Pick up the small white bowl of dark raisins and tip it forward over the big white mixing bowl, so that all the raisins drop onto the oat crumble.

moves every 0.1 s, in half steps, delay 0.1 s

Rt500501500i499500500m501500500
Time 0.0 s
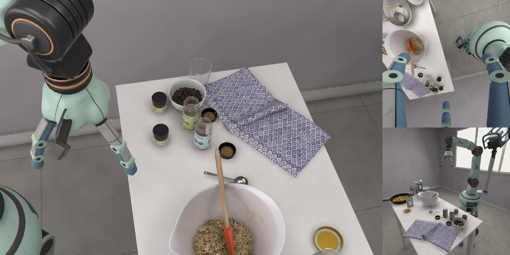C554 R465641345500600499416500555142t500418647i571541647m429541647e386602373

R506510515500502500500t500505500i496498500m504498500
R513524536500508500500
R520536557500516500500t500502500i499499500m501499500
R527544574500528500500t500507502i490494503m510494503
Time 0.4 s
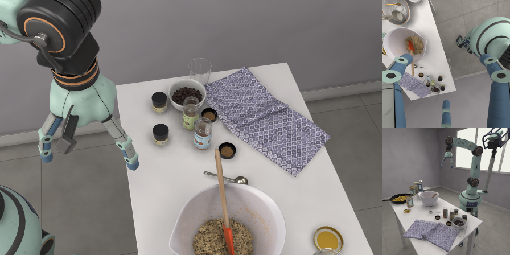C554 R468647354499600499422500562139t500423647i567539647m433539647e385602373

R529546578502534499500t500501500i499500500m500499500
R528546576502538499500t500507502i489494503m511494503
R526544575502538499500t500498499i502501499m498501499
R527542577502538499500t500506501i492495501m508496501
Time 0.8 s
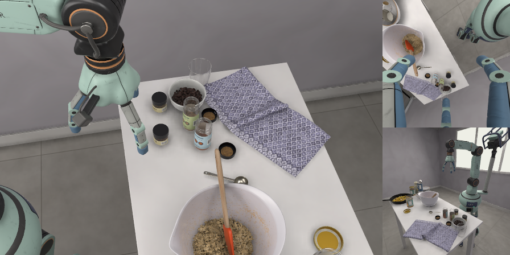C554 R474656370500600499439500580124t500428648i560535649m440535649e387602373

R527542574502538499500t500496498i506503497m494503497
R528542576503538501500
R527542574503538501500i507504498
R527542574502538499500m497502499
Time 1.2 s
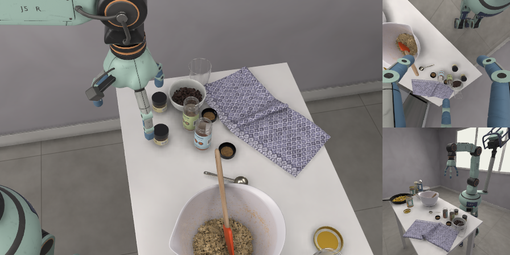C554 R480665386499600499465500594134t500424646i565537647m435537647e394603374

R527542577502538499500
R527542577500538500500
R526542575500538500500
R527542574502538499500
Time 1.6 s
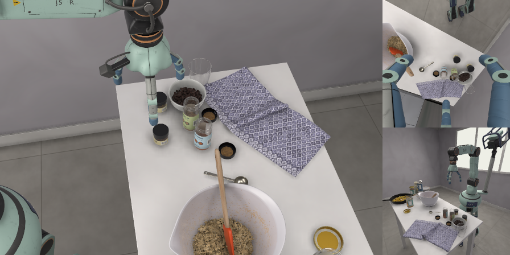C554 R486675403499600499493501600136t500424646i566538647m434538646e403606378

R526542572502538499500
R527544574502538499500
R526546575502538499500
R525546573502538499500
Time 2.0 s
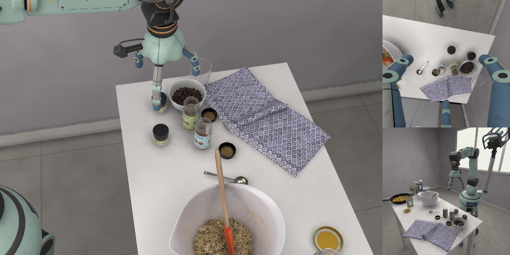C554 R491685420500600499522501597136t500424646i566538647m434538646e412611385

R526548575502538499500
R527550577502536499500
R528556580502532499500
R528562583502526499500
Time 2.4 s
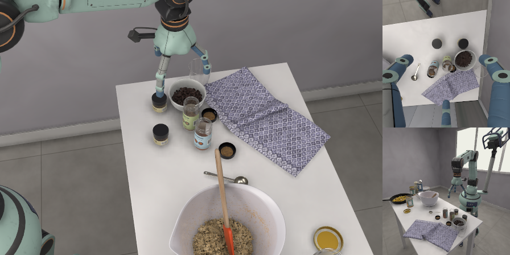C554 R498698439500600499550501587136t500424646i566538647m434538646e423619394

R527566581502516499500
R527568577
R522562565502502499500
R516552550
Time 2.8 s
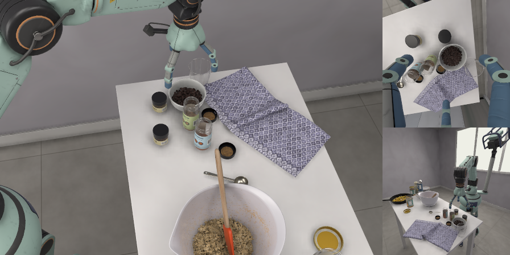C554 R503712455500600499555500584136t500424646i566538647m434538646e432631405

R509534529
hold
R500502500
hold
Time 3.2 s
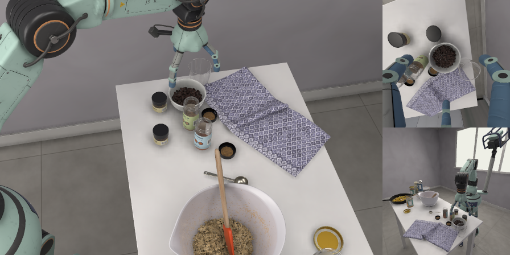C554 R504715458500600500555500584136t500424646i566538647m434538646e434635408

Rt500502500i499499500m502499500
R501516497t500506501i496498501m505498501
R500540496t500515502i484491503m516491503
R500562496t500505502i494496502m507496502
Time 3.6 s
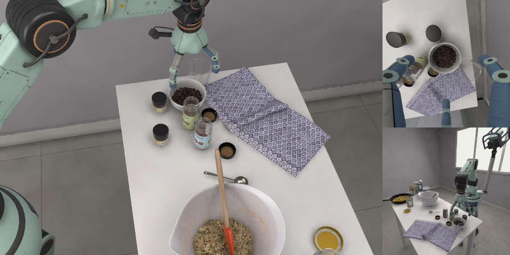C554 R504721457500600500554500584116t500434648i557533649m443533648e435635408

R500574496t500513502i482490502m518489502
R500582496t500498500i499499500m501499500
R501582497t500507500i488493500m511493500
R500572500t500491497i512507497m487507497
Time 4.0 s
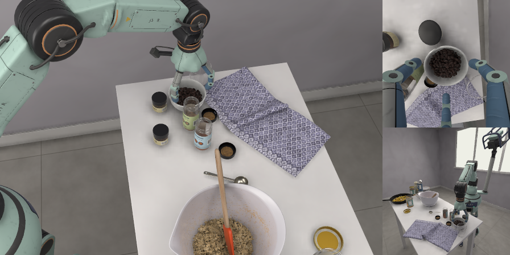C554 R504738456500600500554500584099t500438649i549528649m452527649e438640410

R500554500t500492498
R499540498498500501500i513508497m487508497
Ri505502499m495504499
Rm498501500
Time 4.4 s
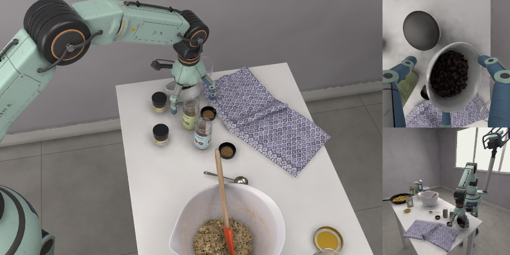C554 R504744456500600500554500584128t500429647i565538645m439535646e440643411

Ri499499501
Ri497498501
Ri496497501m501500500
R500502500
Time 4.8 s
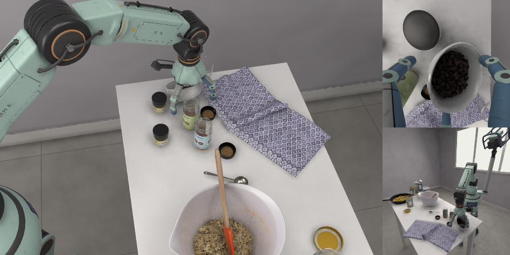C554 R504744456500600500554500584128t500429647i564538646m438535647e440643411

Ri496497501
Ri496496502
Ri495496502
hold
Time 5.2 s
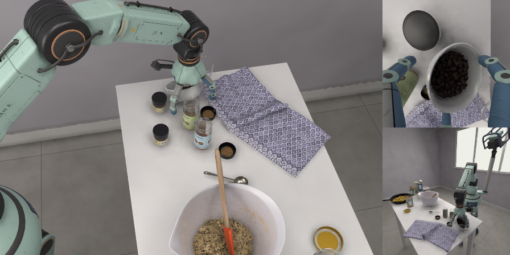C554 R504744456500600500554500584128t500429647i564537646m439536647e440643411

Ri494496502
Ri494495502
Ri493495502
hold
R501498497i493495502
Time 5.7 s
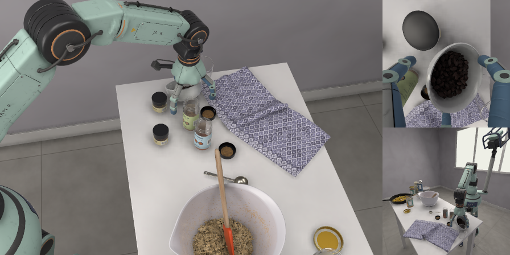C554 R504744456500600501554500584127t500429647i563537646m439536647e439643411

R503494496i493495502
R503490494i493495502
R503488494
R502486492
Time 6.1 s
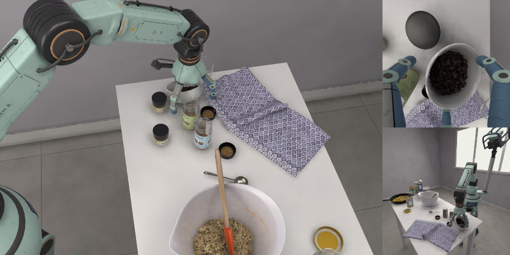C554 R504742456500600500554500584125t500429647i561534647m439536647e439642410

R503488494i495497501
R503488494
R503488496i498499500
R501484497
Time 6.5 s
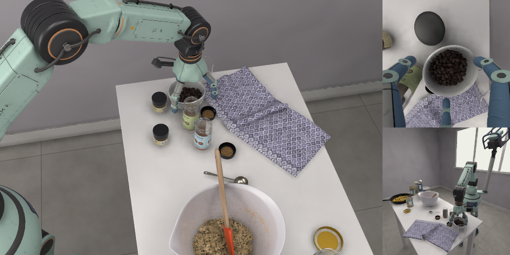C554 R505739454500600500554500584122t500429647i557532648m439536647e439640409

R500482500i502502500
R500486500i504503499
Ri504503499
Ri503502499
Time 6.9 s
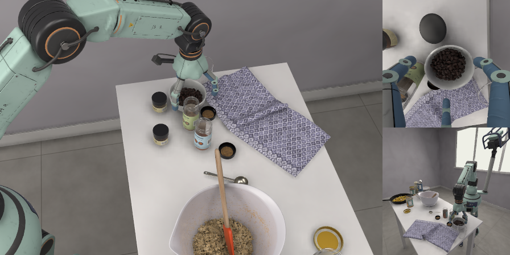C554 R505736454500600500554500584124t500429647i559534647m439536647e438639409

hold
Rt500496500i505503500m496502500
R497500504t500494500i506503500m495503500
R496500509
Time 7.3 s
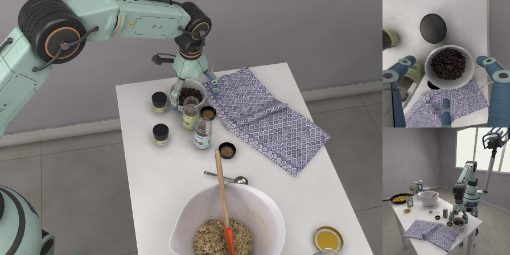C554 R505736454500600500554500584133t500425647i564537647m436537647e438639409

R494502510t500498500i502501500
R495506507
R497512504
R498518501
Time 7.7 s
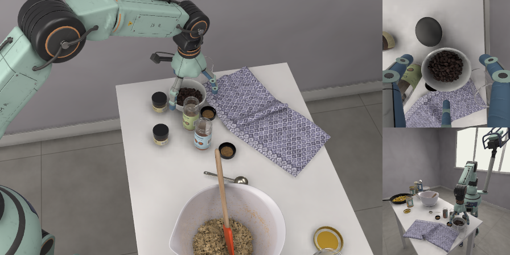C554 R504737456500600500554500584137t500423647i567538647m434538647e438640410

R500520500
R500522500
R500520500
R500518500
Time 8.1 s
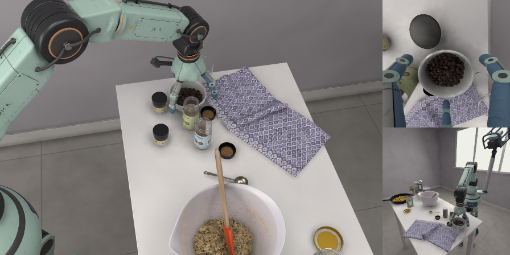C554 R503742456500600500554500584137t500423647i567538647m434538647e439642411

R500514500
R500510500
R500506500
hold
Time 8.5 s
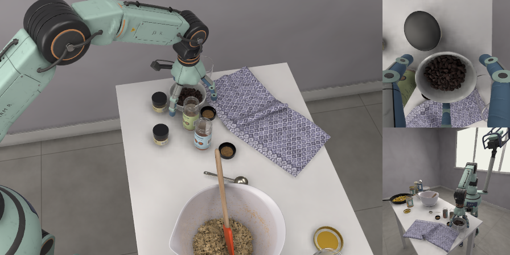C554 R503744456500600500554500584137t500423647i567538647m434538647e439643411

hold
Rt500506500i496498500m504498500
Rt500513500i489494500m510494500
Rt500512500m510494500
Rt500508500i490494500m509494500
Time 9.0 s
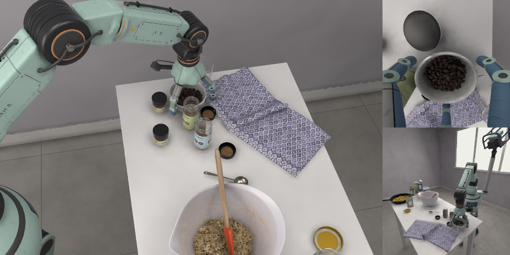C554 R503744456500600500554500584114t500435647i557533647m443533647e439643411

Rt500504500i490494500m510494500
Rt500504500i496498500m504498500
Rt500505500i496498500m504498500
Ri499500500m501500500
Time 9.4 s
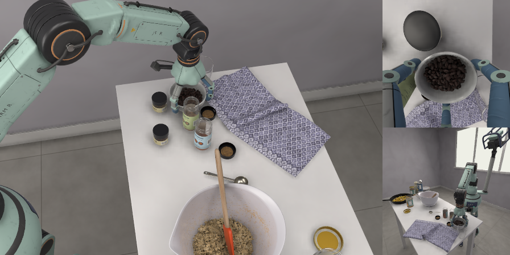C554 R503744456500600500554500584102t500440647i551529647m449529647e439643411

Rt500501500i490495500m509495500
Rt500512501i477487498m523487498
Rt500523499i466480493m534480493
Rt500525498i466480492m534481492
R500498500t500523498i467481493m533481493
R500486500t500521498i468482493m532481493
R500468500t500519499i470482494m530482494
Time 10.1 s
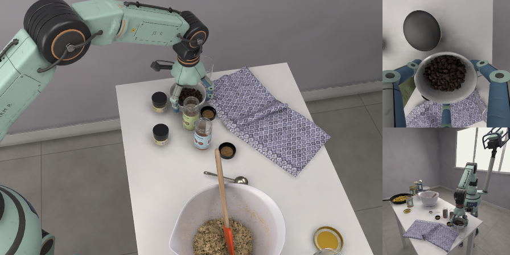C554 R503744456500600500554500584097t500442647i548528647m452528647e439642411

R500446500t500517500i472484495m528483495
R500428500t500515500i474485496m526484496
R500416500t500514500i476486496m524485496
R499412498t500513500i477487497m523486497
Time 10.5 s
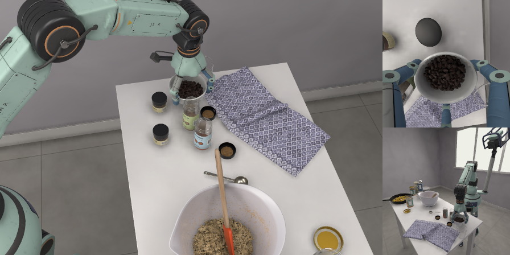C554 R504729456500600500554500584098t500441647i548528647m451528647e436637409

R499420498i478487497m522486497
R500434500t500513500i479488497m521487497
R500460500m521487498
R500486500
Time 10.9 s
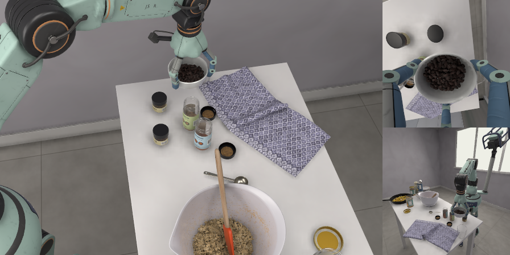C554 R504715456500600500554500584098t500441647i549527647m451528647e434634407

Rm520487498
hold
R499496498m521487497
R506478485500504500500
R512458468500512500500
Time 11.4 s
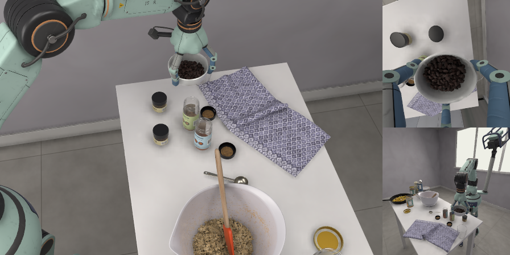C554 R504714456500600500555500584098t500441647i548528647m451528647e434633406

R519440448500524500500
R525430434500534500500i480487498m521487498
R527428425500540500500
R531432419500544500500
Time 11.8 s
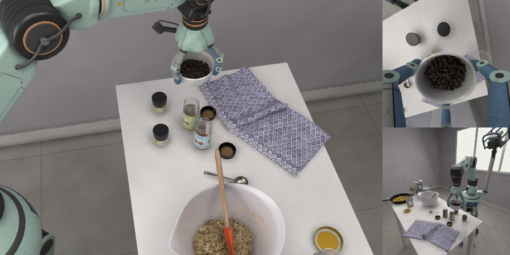C554 R509699441500600500574500568098t500441647i548527647m451528647e433628399

R532438414500544500500
R532448409498542501500
R534454405500544500500
R534462404502544499500
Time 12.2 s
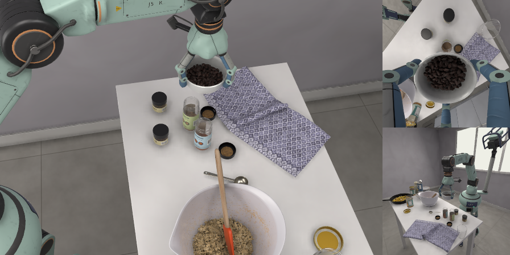C554 R516688424500600500590500543098t500441647i549527647m451528647e435626390

R533470402506542494500
R533476399510542490500
R531486403513538486500i479487497m521486497
R528494407516538484500
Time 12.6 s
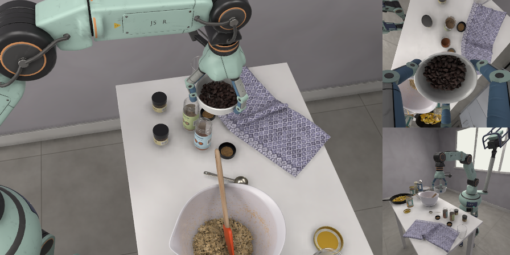C554 R523682402506600506599493512098t500441647i549527647m451528647e433621380

R526504410521536484500
R525512409523536483500
R525522404525534484500
R525532404525528484500i481487498m520486498
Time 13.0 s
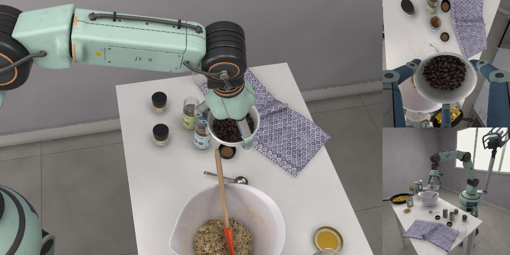C554 R530684382521596518597482482098t500441647i548527647m451527647e429616370

R523544405524524482500
R519556407524518482500
R515564416522510481500
R514568426515506482500
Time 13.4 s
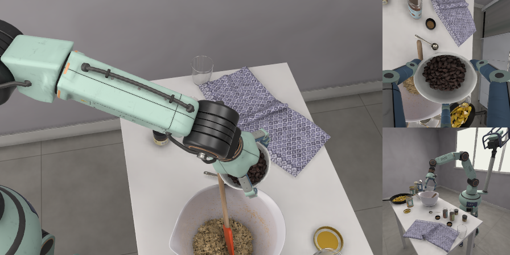C554 R535697360539586533589474462098t500440646i548527647m451527647e430617361

R508562445509502488500
R505548463
R501526481
R499508494500500500500
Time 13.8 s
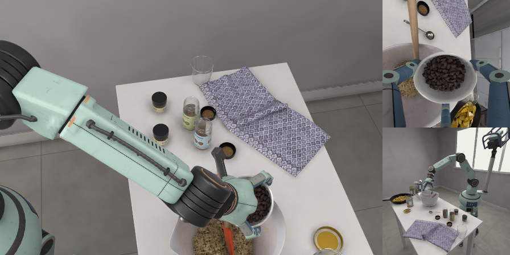C554 R536707351544582537587472460098t500440646i548527647m450527647e434620355

hold
hold
hold
hold
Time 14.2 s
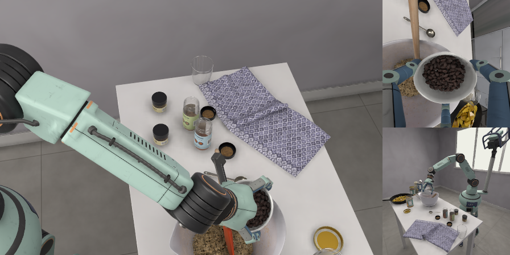C554 R536708351544582537587472459098t500440646i548527647m450527647e434620355

R497494499507500492500
R496488497515500482500
R494488494519500476500t500513501i482487498m519487498
R493490492519500473500
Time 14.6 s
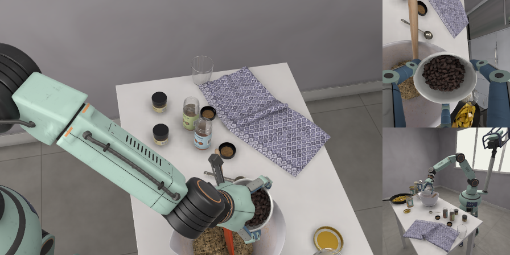C554 R536706351553573544583466457098t500440647i548527647m450527647e432619354

R492492493522500474500
R492494493524500473500t500516500m521487497
R492498490521500472500i481487497
R491498491521500472500
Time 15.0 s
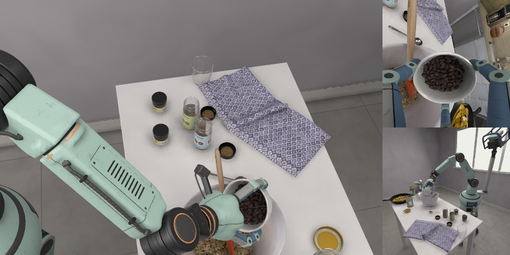C554 R534704349566553554575457450098t500440647i548526647m450526647e432619350

R491498491522500474500
R491498491522500474500
R490498490521500472500
R490498490521500472500t500515500i482486497
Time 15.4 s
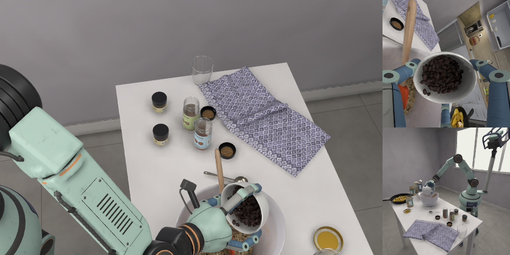C554 R533703348573532560567453443098t500440647i548526647m450526647e435623344

R490494490522498474500
R489494492520498475500
R489494492519500476500
R491492491518500479500t500514501i483487498m519488498
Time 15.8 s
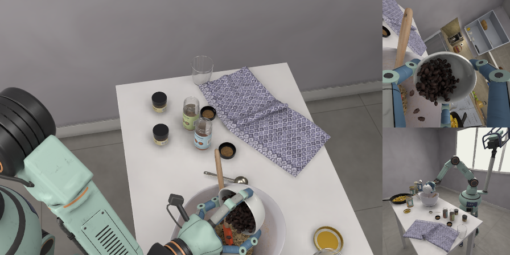C554 R530701346577504564557450435098t500439646i548526647m451526647e440629339

R491488491518500479500
R492484493518500479500
R490482494518500479500t500516501
R490480494518500479500
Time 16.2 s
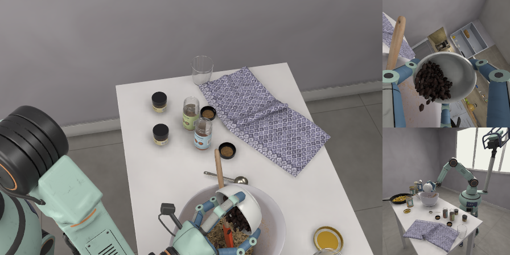C554 R529698344577486563550450429098t500439647i548525647m451526647e444634336

R492478493518500479500
R492472493518498479500i482487497m520487497
R492468493518498479500
R493466495516500480500t500521499i473487495m527486495
